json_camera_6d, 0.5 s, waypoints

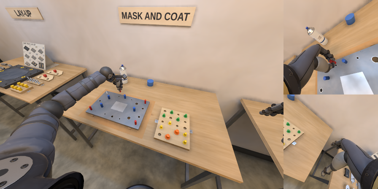R 478 110 354, 0 75 66, 31 -63 72, 96, tips 15 -12 123, 21 106 124, 4 106 125, -13 107 122, -28 104 102. L -172 -45 772, 1 75 66, -17 65 -74, 4, tips 16 -36 124, 24 -54 125, 6 -57 125, -10 -43 56, -22 -42 51. Base. Head 18 41. Camera 594, 0 -75 -66
{"right": {"position": [0.478, 0.110, 0.354], "rotation": [-0.952, -0.203, 0.230, 0.306, -0.628, 0.715], "gripper": 0.096, "thumb": [0.015, -0.012, 0.123], "index": [0.021, 0.106, 0.124], "middle": [0.004, 0.106, 0.125], "ring": [-0.013, 0.107, 0.122], "little": [-0.028, 0.104, 0.102]}, "left": {"position": [-0.172, -0.045, 0.772], "rotation": [0.985, 0.108, -0.132, -0.170, 0.652, -0.739], "gripper": 0.004, "thumb": [0.016, -0.036, 0.124], "index": [0.024, -0.054, 0.125], "middle": [0.006, -0.057, 0.125], "ring": [-0.010, -0.043, 0.056], "little": [-0.022, -0.042, 0.051]}, "base": [0.000, 0.000, 0.000], "head": [0.311, 0.721]}

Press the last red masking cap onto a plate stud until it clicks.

{"right": {"position": [0.478, 0.110, 0.354], "rotation": [-0.952, -0.202, 0.230, 0.306, -0.628, 0.715], "gripper": 0.096, "thumb": [0.015, -0.012, 0.123], "index": [0.021, 0.106, 0.124], "middle": [0.004, 0.106, 0.125], "ring": [-0.013, 0.107, 0.122], "little": [-0.028, 0.104, 0.102]}, "left": {"position": [-0.283, -0.076, 0.805], "rotation": [1.000, 0.000, -0.011, -0.008, 0.664, -0.747], "gripper": 0.000, "thumb": [0.015, -0.046, 0.120], "index": [0.023, -0.050, 0.124], "middle": [0.005, -0.051, 0.123], "ring": [-0.010, -0.044, 0.055], "little": [-0.021, -0.042, 0.051]}, "base": [0.000, 0.000, 0.000], "head": [0.311, 0.721]}
